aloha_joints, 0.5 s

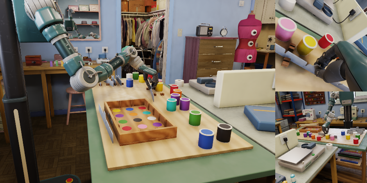R joints 22 19 -28 98 -7 -80 51, 595 -152 54, 11 -5 -99, 91 -39 12, 0, tips 15 37 125, 24 52 126, 6 53 126, -10 41 66, -22 39 60. Torso joints 829. Base. Camera 44 -1166 369, 40 87 -29, 91 -41 1
[0.386, 0.328, -0.496, 1.708, -0.128, -1.402, 0.897, 0.00, 0.015, 0.037, 0.125, 0.024, 0.052, 0.126, 0.006, 0.053, 0.126, -0.010, 0.041, 0.066, -0.022, 0.039, 0.060, 0.829, 0.000, 0.000, 0.000]

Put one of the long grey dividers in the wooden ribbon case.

[0.443, 0.389, -0.454, 1.863, -0.020, -1.559, 0.821, 0.00, 0.017, 0.049, 0.121, 0.022, 0.046, 0.123, 0.005, 0.048, 0.123, -0.010, 0.041, 0.061, -0.020, 0.040, 0.055, 0.829, 0.000, 0.000, 0.000]
